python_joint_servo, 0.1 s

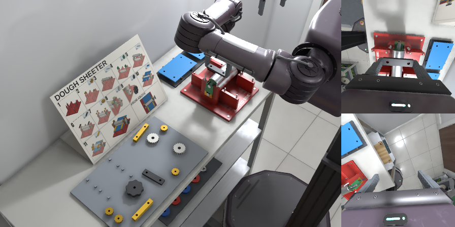R joints 128 65 -136 105 -76 11 -36, 446 -377 217, 0 0 -100, -33 -94 0, 110. L joints 102 18 -111 103 -71 7 84, 432 35 170, 0 0 -100, 100 0 0, 83. Torso joints 840. Base. Camera -117 969 1206, 41 -48 -77, -77 -64 0
right.servo_j([2.239, 1.142, -2.377, 1.834, -1.330, 0.200, -0.628])
right.gripper.move(0.110)
left.servo_j([1.782, 0.315, -1.935, 1.791, -1.235, 0.130, 1.458])
left.gripper.move(0.083)
torso.move(0.840)
base.move(0.000, 0.000, 0.000)

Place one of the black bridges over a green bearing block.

right.servo_j([2.240, 1.143, -2.376, 1.834, -1.331, 0.201, -0.628])
left.servo_j([1.808, 0.145, -1.939, 1.683, -1.208, 0.192, 1.527])
left.gripper.move(0.074)
